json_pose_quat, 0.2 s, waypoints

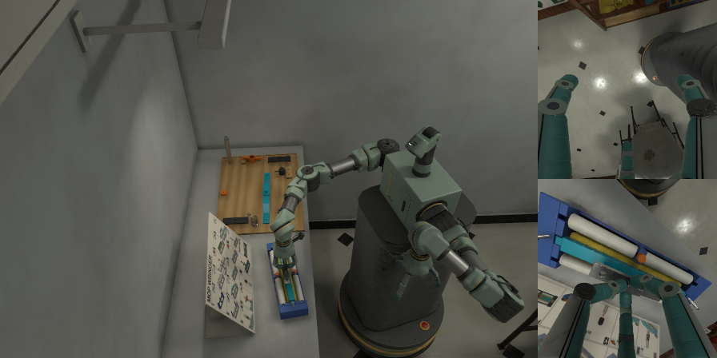R 592 24 111, 0 3 -100, 19 98 3, 9, tips 0 -9 144, 14 5 146, -12 4 146. L 253 360 329, 0 0 -100, 0 -100 0, 142, tips 0 82 147, 71 -41 147, -71 -41 147. Base. Camera 869 995 1624, -17 -69 -71, -95 29 -6
{"right": {"position": [0.592, 0.024, 0.111], "rotation": [0.001, -0.094, -0.995, -0.015], "gripper": 0.009, "thumb": [0.000, -0.009, 0.144], "index": [0.014, 0.005, 0.146], "middle": [-0.012, 0.004, 0.146]}, "left": {"position": [0.253, 0.360, 0.329], "rotation": [0.001, 1.000, 0.000, -0.001], "gripper": 0.142, "thumb": [0.000, 0.082, 0.147], "index": [0.071, -0.041, 0.147], "middle": [-0.071, -0.041, 0.147]}, "base": [0.000, 0.000, 0.000]}

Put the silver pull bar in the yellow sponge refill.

{"right": {"position": [0.592, 0.021, 0.100], "rotation": [0.002, -0.071, -0.996, -0.060], "gripper": 0.000, "thumb": [0.000, -0.007, 0.143], "index": [0.006, 0.002, 0.143], "middle": [-0.004, 0.001, 0.142]}}
